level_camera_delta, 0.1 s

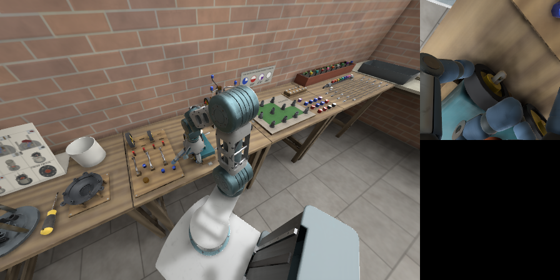R -87 649 493, -3 99 10, -45 -10 89, 63, tips 0 -41 156, 126 0 136, 0 42 158, 24 0 98. Base. Head -54 46. Camera 1557, 0 72 69, 100 0 0

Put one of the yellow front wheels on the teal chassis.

R500499499500500500541t500473499i500500500m500517500r500500500 B500500500
